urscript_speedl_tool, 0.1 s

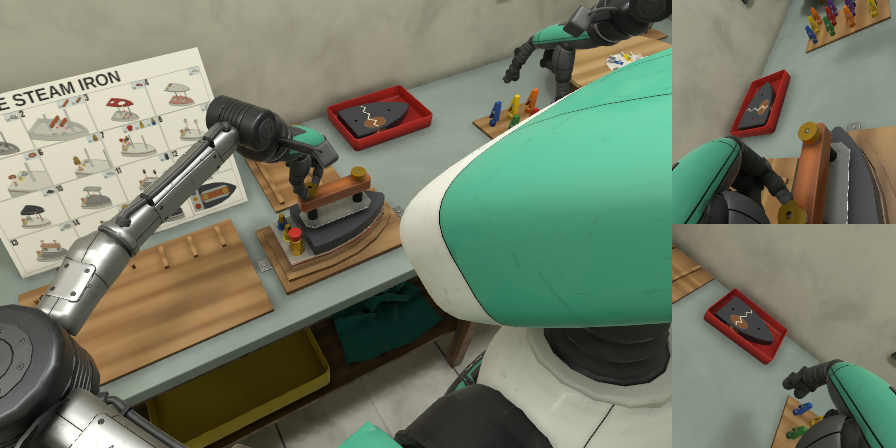R 322 413 652, 0 100 1, -45 -1 89, 96, tips 15 -12 123, 24 106 124, 6 106 125, -10 40 66, -21 39 59. L -52 502 530, 2 100 4, -46 4 -89, 10, tips 14 -29 124, 16 -63 125, 7 -45 63, -10 -42 56, -22 -42 51. Base. Camera 655, -1 75 67, 100 2 0

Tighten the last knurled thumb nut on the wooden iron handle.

speedl(in_tool([0.000, 0.000, 0.000, 0.00, 0.00, 0.00]), a=5) # right
rq_move(0) # right
set_thumb([0.000, 0.000, 0.000]) # right
set_index([0.000, 0.000, 0.000]) # right
set_middle([0.000, 0.000, 0.000]) # right
set_ring([0.000, 0.000, 0.000]) # right
set_little([0.000, 0.000, 0.000]) # right
speedl(in_tool([-0.003, -0.001, 0.001, 0.05, 0.14, 1.80]), a=5) # left
rq_move(255) # left
set_thumb([0.010, -0.011, 0.003]) # left
set_index([-0.004, -0.014, 0.007]) # left
set_middle([0.000, 0.000, 0.000]) # left
set_ring([0.000, 0.000, 0.000]) # left
set_little([0.000, 0.000, 0.000]) # left
set_base([0.000, 0.000, 0.00])
